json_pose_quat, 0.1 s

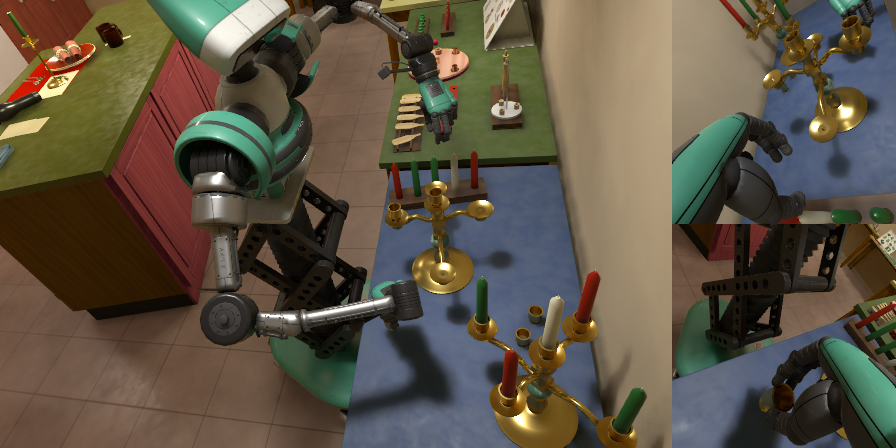R 307 -293 96, 0 0 -100, -56 83 0, 23, tips 15 27 124, 24 64 126, 6 66 125, -9 40 58, -21 40 53. L 398 166 274, 0 1 -100, -50 87 1, 42, tips 16 -18 124, 23 -75 125, 6 -75 125, -10 -40 66, -21 -39 60. Base. Camera 503 -861 1022, -29 65 -70, 96 20 -22
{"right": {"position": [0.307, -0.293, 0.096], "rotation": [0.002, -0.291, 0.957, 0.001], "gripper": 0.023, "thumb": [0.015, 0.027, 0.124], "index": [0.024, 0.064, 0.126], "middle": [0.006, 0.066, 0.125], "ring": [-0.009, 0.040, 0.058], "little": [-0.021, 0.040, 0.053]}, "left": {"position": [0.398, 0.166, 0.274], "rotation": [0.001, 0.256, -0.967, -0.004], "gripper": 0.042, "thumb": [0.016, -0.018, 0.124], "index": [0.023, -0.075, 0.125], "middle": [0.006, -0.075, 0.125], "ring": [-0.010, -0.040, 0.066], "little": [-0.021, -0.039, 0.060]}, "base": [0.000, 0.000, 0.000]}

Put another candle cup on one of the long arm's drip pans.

{"right": {"position": [0.321, -0.282, 0.150], "rotation": [0.002, -0.324, 0.946, 0.001], "gripper": 0.008, "thumb": [0.017, 0.042, 0.120], "index": [0.023, 0.056, 0.124], "middle": [0.006, 0.059, 0.123], "ring": [-0.009, 0.041, 0.057], "little": [-0.021, 0.040, 0.052]}, "left": {"rotation": [0.001, 0.255, -0.967, -0.005], "index": [0.023, -0.076, 0.125], "middle": [0.006, -0.075, 0.126], "ring": [-0.010, -0.041, 0.065]}}
